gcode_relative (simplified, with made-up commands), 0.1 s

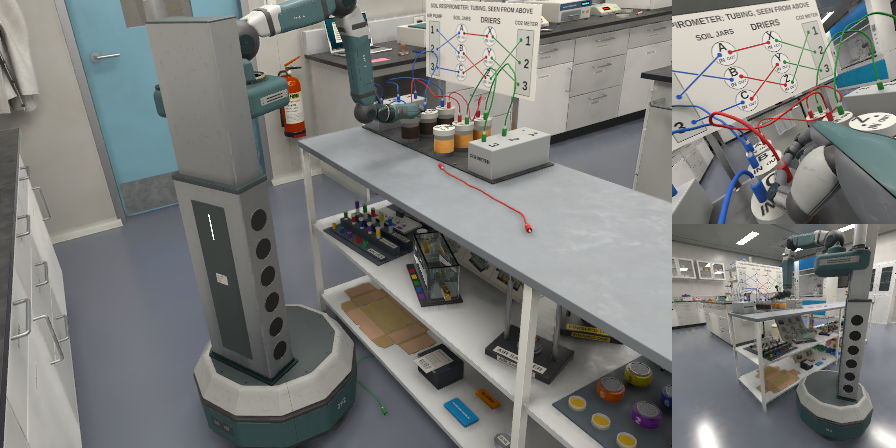R 646 -217 908, 89 23 -40, 29 -95 9, 1, tips 20 35 105, 20 57 108, 6 45 63. Base. Camera -1047 -1131 1437, 71 55 -44, 58 -81 -8

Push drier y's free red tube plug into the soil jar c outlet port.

G91 G1 X-0.1 Y-0.2 Z-2.1 A-0.9 B-0.2 C0.3 S0.0
